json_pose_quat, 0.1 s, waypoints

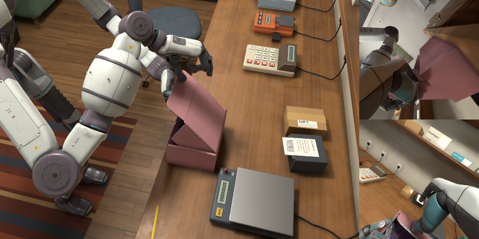R 649 25 1048, 27 7 -96, 93 25 28, 41, tips 22 16 154, 22 100 155, 8 54 93. L 634 71 907, 95 -19 26, 22 97 -11, 0, tips 20 -48 153, 25 -66 154, 9 -56 78. Base. Camera 835 -764 1743, -19 63 -75, 96 29 0
{"right": {"position": [0.649, 0.025, 1.048], "rotation": [0.088, 0.602, 0.786, 0.113], "gripper": 0.041, "thumb": [0.022, 0.016, 0.154], "index": [0.022, 0.100, 0.155], "middle": [0.008, 0.054, 0.093]}, "left": {"position": [0.634, 0.071, 0.907], "rotation": [0.784, 0.026, 0.608, -0.122], "gripper": 0.000, "thumb": [0.020, -0.048, 0.153], "index": [0.025, -0.066, 0.154], "middle": [0.009, -0.056, 0.078]}, "base": [0.000, 0.000, 0.000]}

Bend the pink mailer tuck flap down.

{"right": {"position": [0.646, 0.024, 1.043], "rotation": [0.094, 0.596, 0.789, 0.117], "gripper": 0.043, "thumb": [0.022, 0.015, 0.154]}, "left": {"position": [0.635, 0.071, 0.907], "rotation": [0.785, 0.026, 0.607, -0.122], "thumb": [0.021, -0.056, 0.151], "index": [0.026, -0.057, 0.151], "middle": [0.009, -0.056, 0.079]}}
